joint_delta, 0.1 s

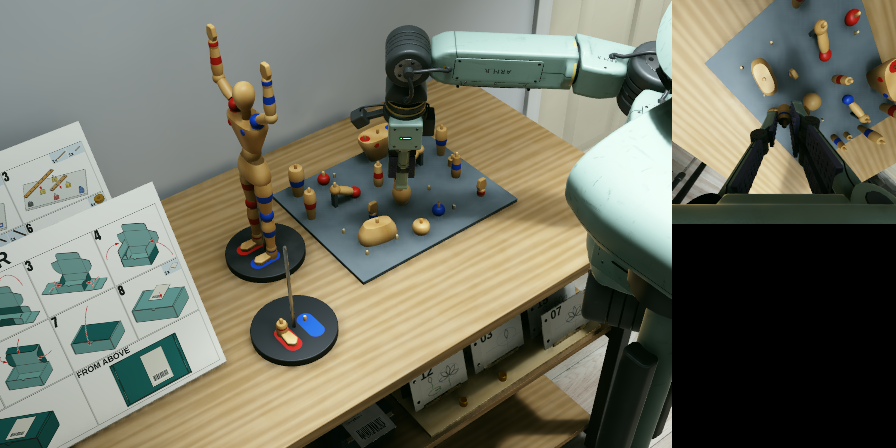R joints 58 100 -82 110 -84 92 -1, 714 -23 129, 11 -4 -99, 80 -59 11, 16. Torso joints 604. Base. Camera -206 700 1058, 63 -40 -66, -57 -82 -5

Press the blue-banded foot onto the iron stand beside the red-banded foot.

R480506508512535491711484
